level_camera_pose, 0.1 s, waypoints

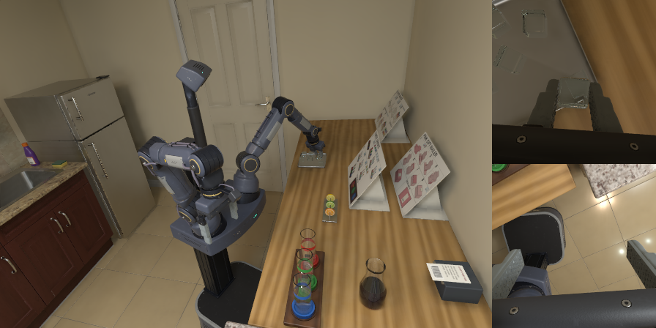R -147 557 653, 0 100 0, -59 0 -81, 110. L 354 896 1652, 29 91 29, 70 1 -71, 31. Base. Camera 991, -6 48 88, 99 13 0
R463639413500600500441500419110 L589724663529591529570501429031 B500500500

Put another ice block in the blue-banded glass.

L585721649533591525560500420026
